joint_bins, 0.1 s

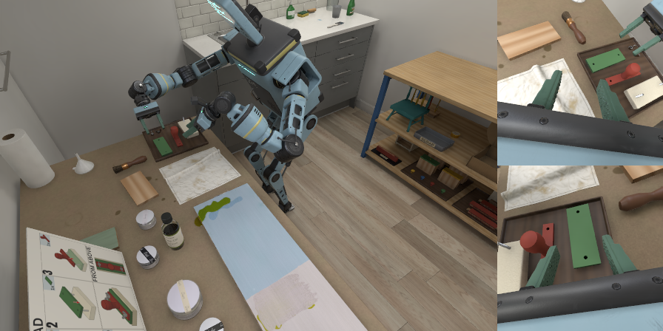R joints 99 11 -46 48 -87 81 -64, 671 -25 76, -1 77 -63, 100 0 -1, 63. L joints 78 46 -26 117 -117 78 12, 581 218 178, 65 -45 -61, -58 -82 -1, 52. Torso joints 382. Base. Camera 833 1173 845, -35 -65 -68, -86 51 -4

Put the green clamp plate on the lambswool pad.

128 128 128 128 128 128 128 147 128 128 128 128 128 128 128 121 128 128 128 128
